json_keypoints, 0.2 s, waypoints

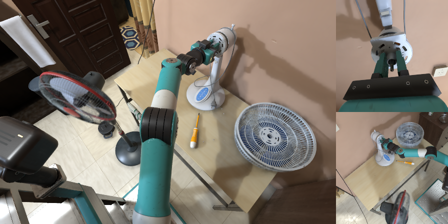R 891 248 1125, 99 7 -15, -7 100 0, 22. Camera 359 -86 1589, 31 41 -86, 74 -67 -6
{"arm": {"points": [772.1, 240.2, 1142.6, 892.0, 227.1, 1125.0, 889.1, 269.2, 1124.8]}}

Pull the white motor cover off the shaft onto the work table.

{"arm": {"points": [759.2, 239.2, 1144.3, 878.4, 237.2, 1126.8, 877.0, 257.2, 1126.7]}}
